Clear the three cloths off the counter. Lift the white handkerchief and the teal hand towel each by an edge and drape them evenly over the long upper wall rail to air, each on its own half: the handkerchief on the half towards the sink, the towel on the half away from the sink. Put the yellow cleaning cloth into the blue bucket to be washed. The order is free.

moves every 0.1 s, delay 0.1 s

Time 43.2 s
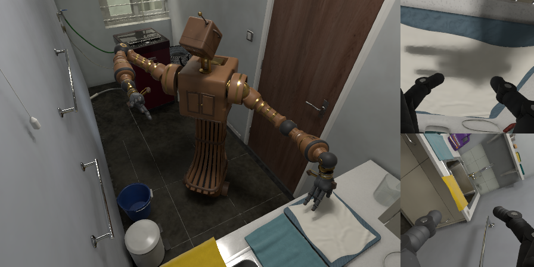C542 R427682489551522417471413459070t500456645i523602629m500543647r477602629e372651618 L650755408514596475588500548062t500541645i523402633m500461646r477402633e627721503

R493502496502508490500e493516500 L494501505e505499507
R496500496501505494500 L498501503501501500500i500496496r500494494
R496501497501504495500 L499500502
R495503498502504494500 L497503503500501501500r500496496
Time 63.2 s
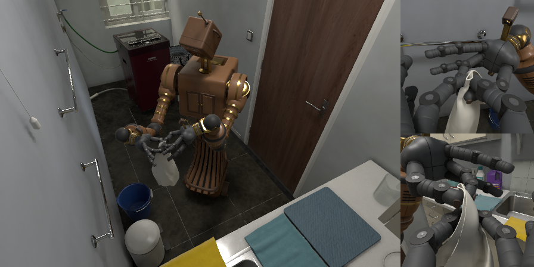C542 R456692437591500459459500409000t500490646i523586641m500506648r477586641e425743527 L459685437408534479477500597000t500511646i523423645m500495648r477423645e525739491

hold
Ri500497501r500497501
Ri500498501r500498501
Ri500498501r500498501
Ri500498501r500498501
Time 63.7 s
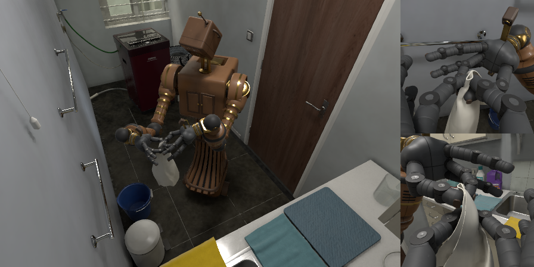C542 R456692437591500459459500409000t500490646i523580645m500506648r477580645e425743527 L459685437408534479477500597000t500511646i523423645m500495648r477423645e525739491

hold
hold
hold
hold
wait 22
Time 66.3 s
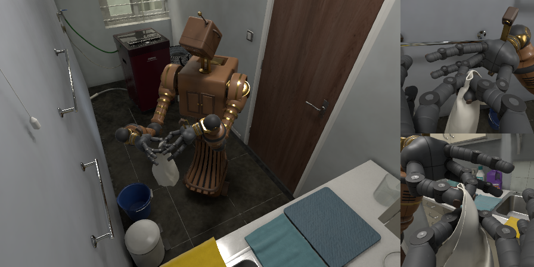C542 R456692437591500459459500409000t500490646i523578645m500506648r477578645e425743527 L459685437408534479477500597000t500511646i523423645m500495648r477423645e525739491

hold
R501499501
hold
hold
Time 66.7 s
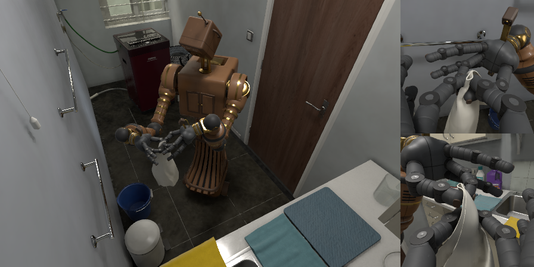C542 R456692438591500459459500409000t500490646i523578645m500506648r477578645e425743527 L459685438408534479477500597000t500511646i523423645m500495648r477423645e525739491

hold
hold
hold
hold
hold
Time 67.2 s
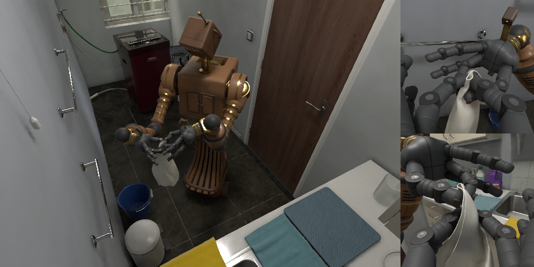C542 R456692437591500459459500409000t500490646i523578645m500506648r477578645e425743527 L459685437408534479477500597000t500511646i523423645m500495648r477423645e525739491

Lt500482490i500497499m500530481r500497499
Lt500502497i500487493m500504494r500487493
Lt500521500i500480489m500475499r500484491
Lt500527500i500482488m500470499r500482489
Lt500528500i500486490m500465500r500485489
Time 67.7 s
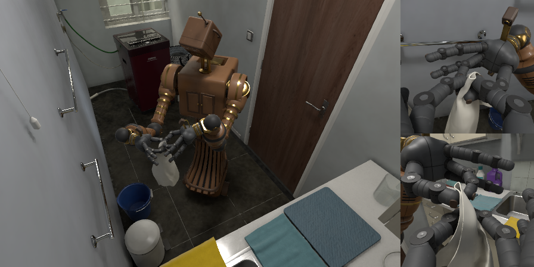C542 R456692437591500459459500409000t500490646i523578645m500506648r477578645e425743527 L459685437408534478477500597015t500519645i523407637m500486646r477410638e525739491

Lt500517500i500494495m500481500
hold
Lt500503500i500497497m500498500r500496496
Lr500496496
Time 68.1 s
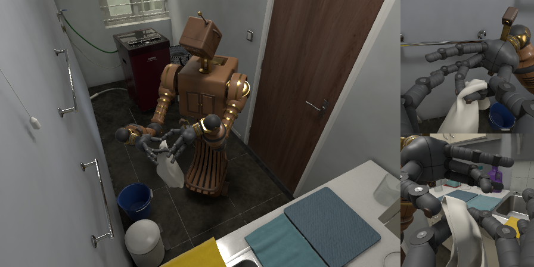C542 R456692437591500459459500409000t500490646i523578645m500506648r477578645e425743527 L459685437408534478477500597061t500540645i523398630m500461647r477401633e525739491

hold
Li500497497
hold
L506494502
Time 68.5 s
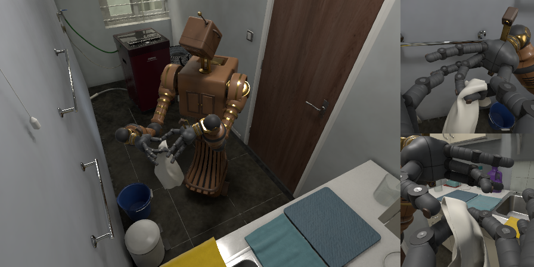C542 R456692437591500459459500409000t500490646i523578645m500506648r477578645e425743527 L459685437408534479477500597062t500540645i523400631m500461647r477401633e525739491

L516486506500501501500r500496496
R497497502500501500500 L529480509
R490497500501504500500 L541478508500500499500i500497497
R481494500501508500500 L546486497498497496500r500496496
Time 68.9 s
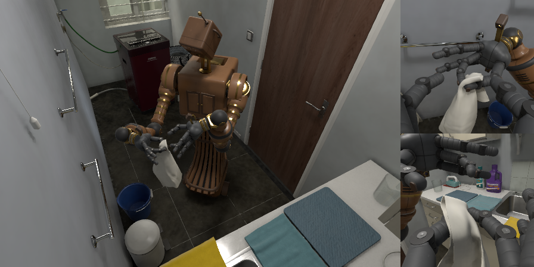C542 R455692438591500458458500409000t500490646i523578645m500506648r477578645e425743527 L469678440408534479478500597062t500541645i523399631m500461647r477402633e531737488

R472490501501511500500 L547501481496493492500
R462483504501516499500 L546511471492492489500
R453476507501520499500 L545514469488493487500r500496496
R452470511500523500500 L545515469486495484500
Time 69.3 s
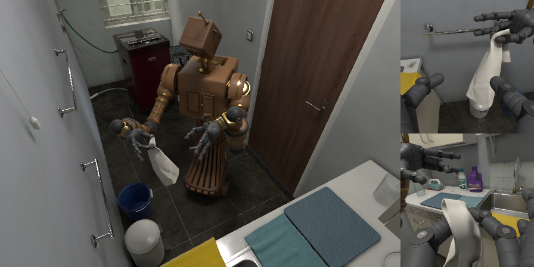C542 R440686438580501440440502420000t500490646i523578645m500506648r477578645e417744531 L490680430416543467469513594062t500541645i523399631m500461647r477402633e550734480

R455465514498524501500 L545516468484497482500
R466467512498523502500 L542517468483500481500
R480470506500522503500 L539518468483501480500r500496496
R490468501501521505500 L537520469485502479500
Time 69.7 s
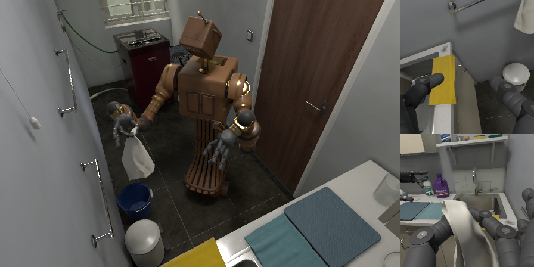C542 R422672442554501416416499446000t500490646i523578645m500507648r477578645e403742539 L509687416430554452475544586062t500541645i523399631m500461647r477402633e566733478

R495463500500520507500 L536522470487504478500
R496458502499520506500 L534522472488505478500
R493454506499521504500 L533523474489505478500r500496496
R489450511498521502500 L532524477491506477500
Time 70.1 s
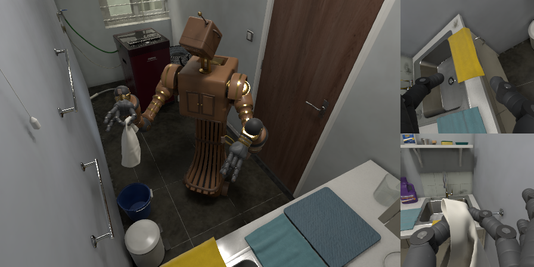C542 R418655443525504403404491475000t500490646i523578645m500507649r477578645e408735530 L526697402447564445499565576062t500541645i523399631m500461647r477402634e573732478

R487449516497522501500 L532525478492507477500
R483450520496523499500 L532526479493508477500
R480451524495524497500 L533527481495509476500
R476455528494524496500 L533528484497510476500r500496496
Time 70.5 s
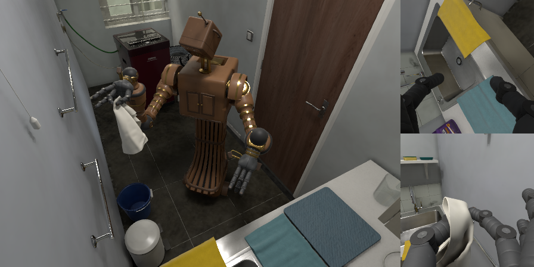C542 R410633450491499400401492509000t500491646i523578645m500507649r477578645e415720518 L541710392464574442532567567062t500541645i523399631m500461647r477403634e576732479

R472459532493524496500 L533529486499511476500
R467463533493524496500 L533529487500511476500
R463467532492523497500 L532530489501512476500
R460470530492523499500 L531531492503513477500r500496497
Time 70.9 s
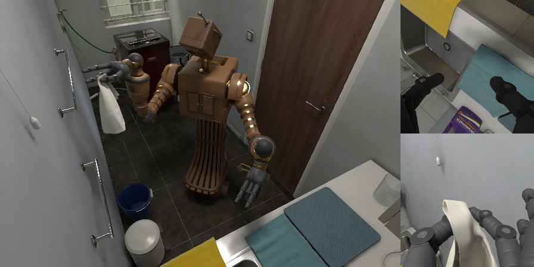C542 R396615465457490410410501543000t500491646i523578645m500507649r477578645e419707513 L556723386484583446565550557062t500541645i523399631m500461647r477403634e578732479

R458472529493523500500 L531530494505513477500
R457474528494523501500 L531530496507514478500
R456474529495523502500 L531530499508514479500r500496496
R457475531496523503500 L526525501507512482500
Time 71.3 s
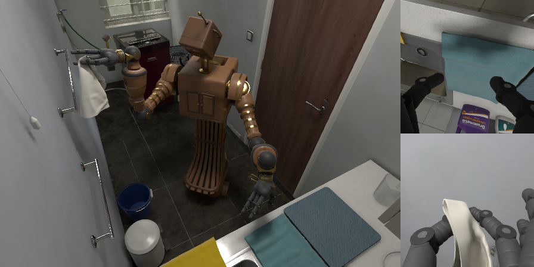C542 R376602478429481432430507571000t500491645i523578645m500508649r477578645e415699513 L571737383502590456588519544062t500541645i523399631m500461647r477401632e579733480

R457476532497523504500 L519518501506510487500r500496497
R456478533497523504500 L511510501504506492500r500498498
R456480533498524505500 L504503501r500496496
R455483531499526506500 L500500501500500499500r500498498
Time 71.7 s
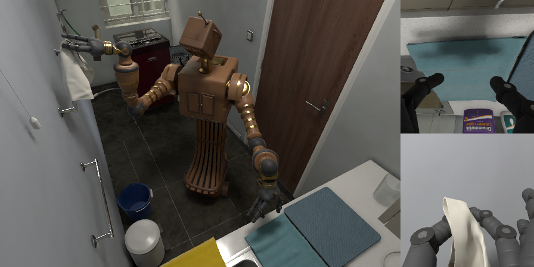C542 R357591494412474461458509590000t500492645i523578645m500508649r477578645e408693516 L578745384513591462594500533062t500541645i523399631m500461647r477399631e579733480

R454487529498527507500t500523487
R455492520495523507500 L500499501
R458498507492517508500 L500500500
R466503496491510508500
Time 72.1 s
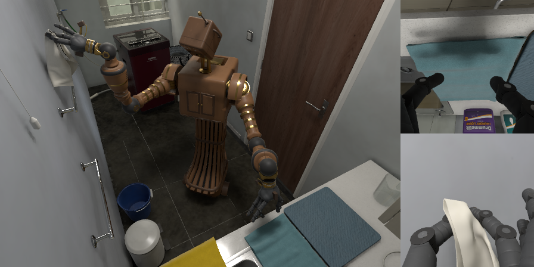C542 R336586506407464497492512599000t500492645i523578645m500508649r477578645e399691522 L578744384513591462594500533062t500541645i523399631m500461647r477397629e579734480

R475507490492504507500
R484507490495501505500 L501499500
R491505494497500503500
R495503498 L500499501
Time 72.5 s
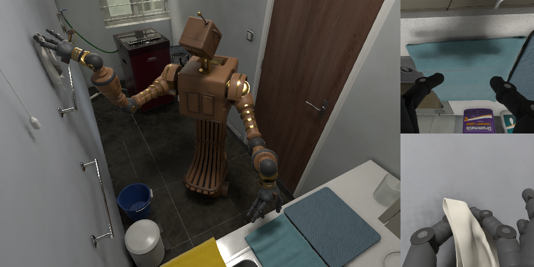C542 R326589502410456507497522598000t500492645i523578645m500508649r477578645e395694525 L578745384513591462594500533062t500541645i523399631m500461647r477397629e579734480

hold
hold
L500500500
hold
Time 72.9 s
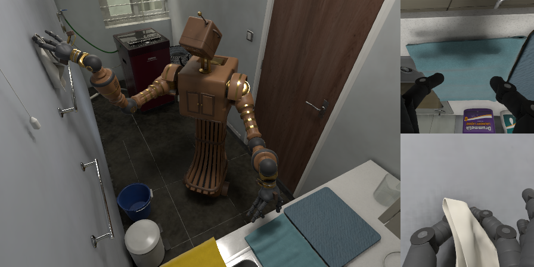C542 R326589502411455507496523597000t500492645i523578645m500508649r477578645e394695525 L578744384513591462594500533062t500541645i523399631m500461647r477397629e579734480

hold
hold
hold
hold
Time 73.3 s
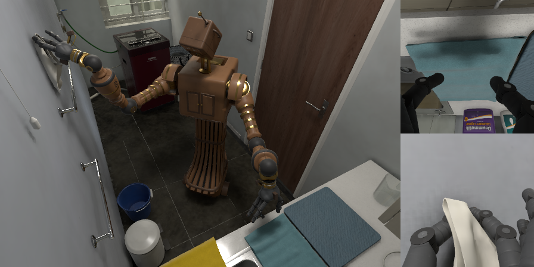C542 R326589502411456507496523597000t500492645i523578645m500508649r477578645e394695525 L578745384513591462594500533062t500541645i523399631m500461647r477397629e579734480

hold
hold
hold
hold
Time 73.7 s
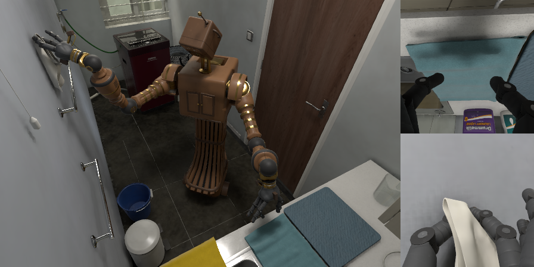C542 R326589502411456507496523597000t500492645i523578645m500508649r477578645e394695525 L578745384513591462594500533062t500541645i523399631m500461647r477397629e579734480

hold
hold
hold
hold
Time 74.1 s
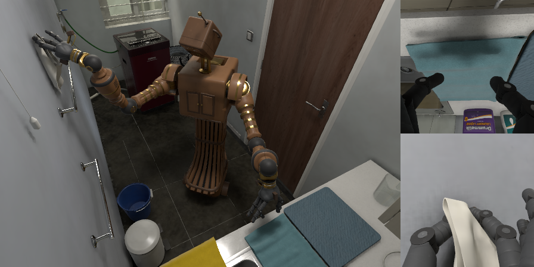C542 R326589502411456507496523597000t500492645i523578645m500508649r477578645e394695525 L578745384513591462594500533062t500541645i523399631m500461647r477397629e579734480

hold
hold
hold
hold
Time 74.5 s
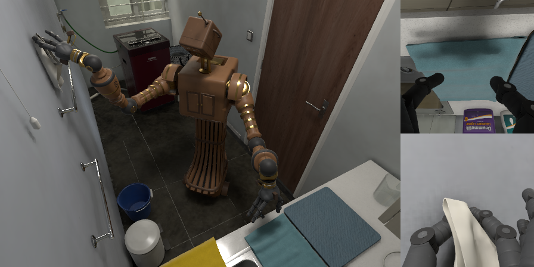C542 R326589502411456507496523597000t500492645i523578645m500508649r477578645e394695525 L578745384513591462594500533062t500541645i523399631m500461647r477397629e579734480

hold
hold
hold
hold
hold
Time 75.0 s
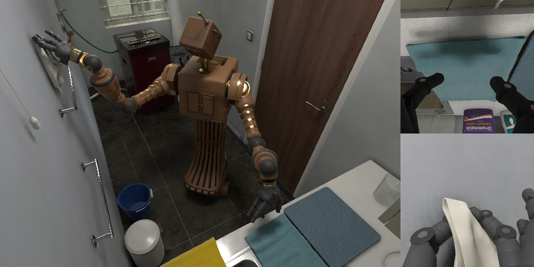C542 R326589502411456507496523597000t500492645i523578645m500508649r477578645e394695525 L578745384513591462594500533062t500541645i523399631m500461647r477397629e579734480

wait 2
R500515500
R500530501
R500536501
R499536501
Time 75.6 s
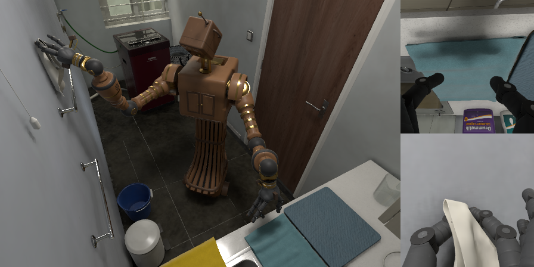C542 R326596502411455507496522597000t500492645i523578645m500508649r477578645e393701527 L578745384513591462594500533062t500541645i523399631m500461647r477397629e579734480

R500536501
R502534502 L501499501
R502533503
R500535501 L500499500
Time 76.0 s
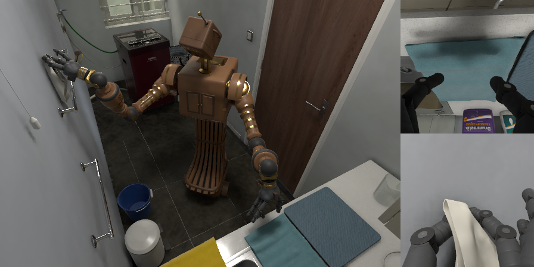C542 R326612502411455506496522597000t500492645i523578645m500508649r477578645e391716532 L579745384513591462594500533062t500541645i523399631m500461647r477397629e579734481

R499537500 L499500500
R501535502 L498500499
R510530506499501500500
R519525510499502500500
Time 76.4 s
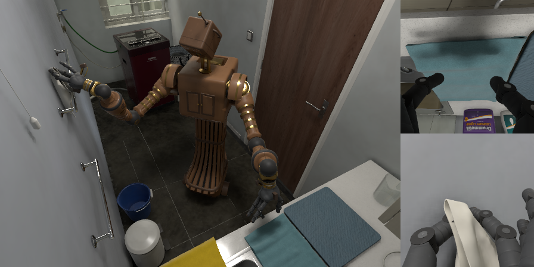C542 R326628502411455507496522597000t500492645i523578645m500508649r477578645e390728540 L578745384513591462594500533062t500541645i523399631m500461647r477397629e579734480

R526517512499502499500
R530511513498503499500 L502500501
R530512513497503501500
R527518513497503502500
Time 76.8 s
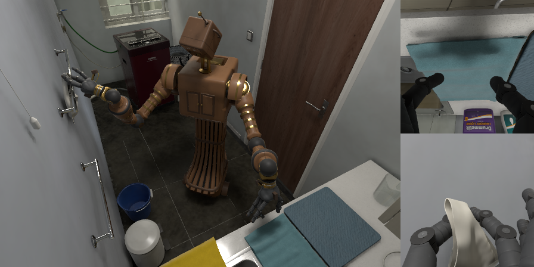C542 R337637507411456510499524597000t500492645i523578645m500508649r477578645e395738542 L578744384513591462594500533062t500541645i523399631m500461647r477397629e579734480

R521524511497503503500
R515529508496503504500
R509533505496502505500
R504534502497501505500
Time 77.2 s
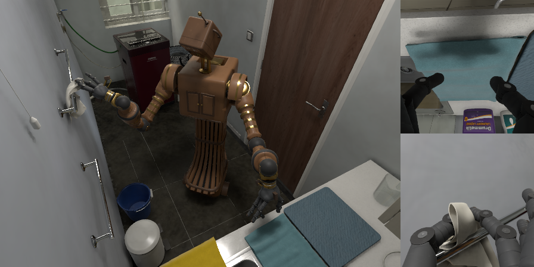C542 R347648512413453516502529596000t500492645i523578645m500508649r477578645e403749546 L578744384513591462594500533062t500541645i523399631m500461647r477397629e579734480

R499535500498500506500
R496536499498499506500
R493536498499498505500
R493532498499498505500
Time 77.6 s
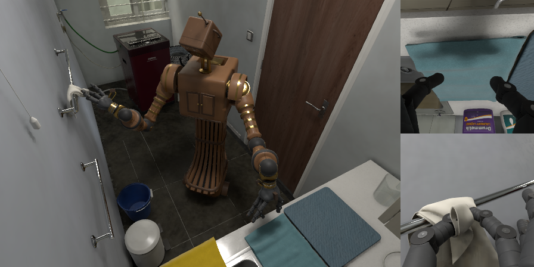C542 R347663512418446517498533594000t500492645i523578645m500508649r477578645e404759559 L578745384513591462594500533062t500541645i523399631m500461647r477397629e579734480

R496519499
hold
hold
R501500500500500500500
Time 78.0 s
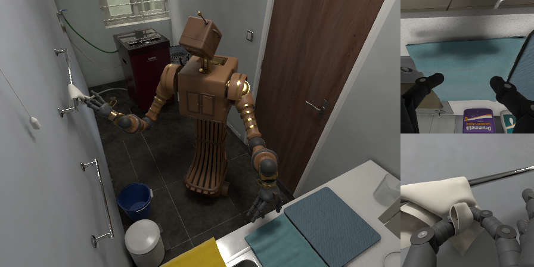C542 R345672511420442516495533594000t500492645i523578645m500508649r477578645e404762566 L578744384513591462594500533062t500541645i523399631m500461647r477397629e579734480

R500500500
hold
hold
hold
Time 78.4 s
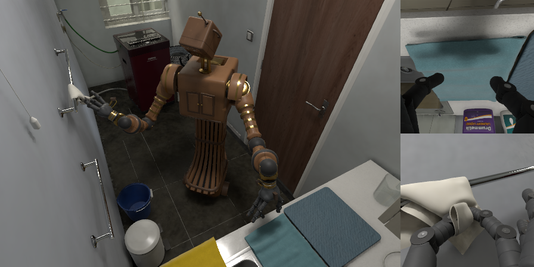C542 R345672511420442516495533594000t500492645i523578645m500508649r477578645e404762566 L578745384513591462594500533062t500541645i523399631m500461647r477397629e579734480

hold
R500499501 L500499501
R500500499 L501500500
L501500500
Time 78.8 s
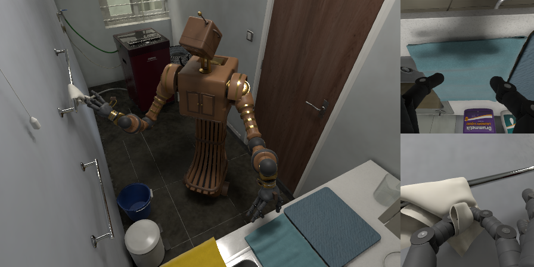C542 R345672512420442516495533594000t500492645i523578645m500508649r477578645e404762566 L578744384513591462594500533062t500541645i523399631m500461647r477397629e579734480

hold
R501499501
hold
hold
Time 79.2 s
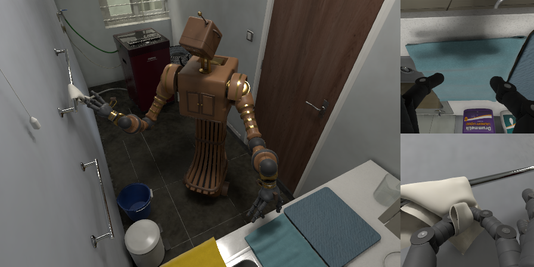C542 R345672511420442516495533594000t500492645i523578645m500508649r477578645e404762566 L578745384513591462594500533062t500541645i523399631m500461647r477397629e579734480

R499500501
hold
hold
hold
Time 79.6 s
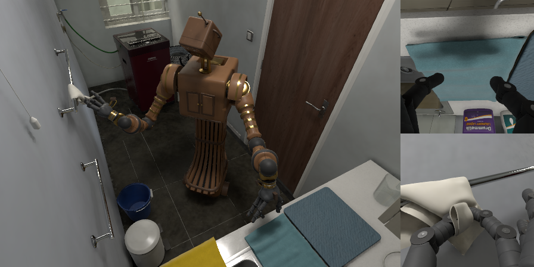C542 R345672511420442516495533594000t500492645i523578645m500508649r477578645e404762566 L578745384513591462594500533062t500541645i523399631m500461647r477397629e579734480

hold
hold
hold
hold
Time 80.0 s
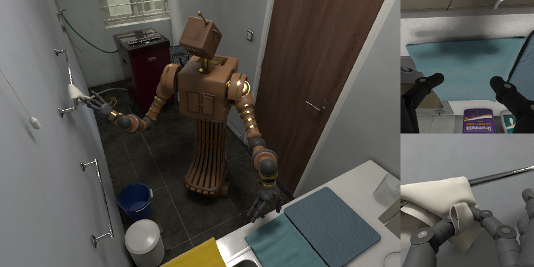C542 R345672511420442516495533594000t500492645i523578645m500508649r477578645e404762566 L578745384513591462594500533062t500541645i523399631m500461647r477397629e579734480

hold
hold
hold
hold
hold
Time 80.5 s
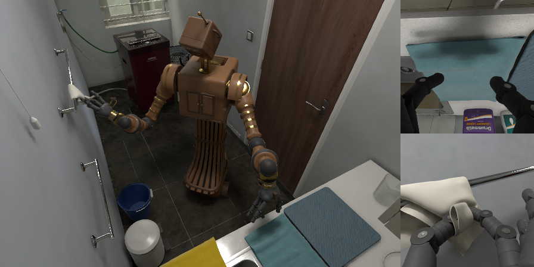C542 R345672511420442516495533594000t500492645i523578645m500508649r477578645e404762566 L578745384513591462594500533062t500541645i523399631m500461647r477397629e579734480

hold
hold
Rt500520489i500502499m500465477r500502499
Rt500502496i500511494m500486490r500511494 L500499501
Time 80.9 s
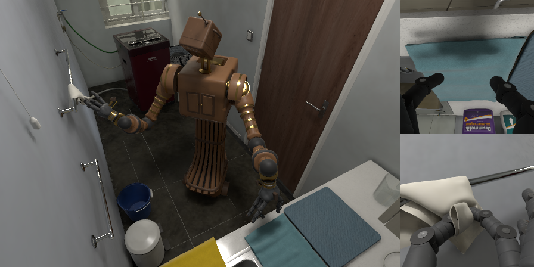C542 R345673511420442516495533594000t500492645i523578645m500508649r477578645e404762566 L579745384513591462594500533062t500541645i523399631m500461647r477397629e579734481

R501499501t500480500i500519488m500515497r500519488 L500499500
R500500500t500477501i500516490m500527498r500516490 L499500499
R499500500t500472501i500513491m500532499r500513491 L499500499
Ri500509493m500520500r500509493
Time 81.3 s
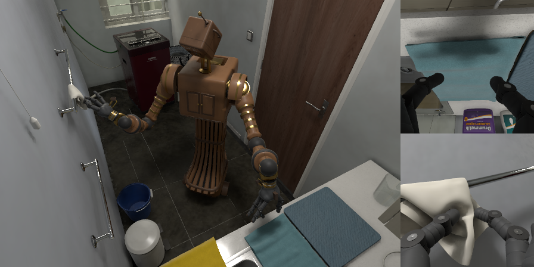C542 R345672511420442516495533594029t500477645i523595635m500523647r477595635e404762566 L578745384513591462594500533062t500541645i523399631m500461647r477397629e579734481

Rt500489500i500507495m500507500r500507495
L500499501
Rt500499500 L501499501
hold
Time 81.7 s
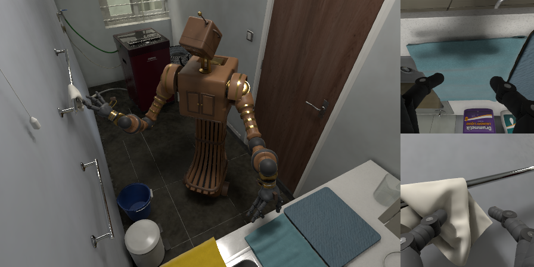C542 R345672511420442516495533594055t500463645i523602630m500536647r477602630e404762566 L578744384513591462594500533062t500541645i523399631m500461647r477397629e579734480

R506501500500500499500
R518503501501501497500i500502498r500502498
R527504502502501496500
R529504502502501496500
